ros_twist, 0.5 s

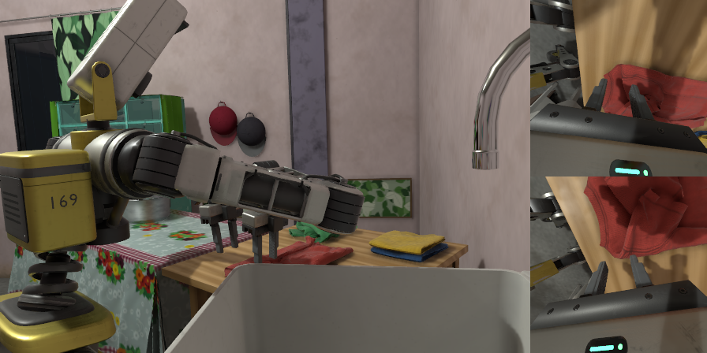R 389 -92 77, 5 11 -99, 100 -3 5, 40. L 389 57 77, 5 -10 -99, 100 -4 5, 40. Base. Camera -324 -832 400, 69 71 -12, 71 -70 -5

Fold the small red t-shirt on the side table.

right_twist: {linear: {x: -0.006, y: -0.003, z: -0.047}, angular: {x: 0.00, y: 0.00, z: 0.00}}
right_gripper: {position: 0.040}
left_twist: {linear: {x: -0.002, y: 0.005, z: -0.047}, angular: {x: 0.00, y: 0.00, z: 0.00}}
left_gripper: {position: 0.040}
cmd_vel: {linear: {x: 0.000, y: 0.000}, angular: {z: 0.000}}
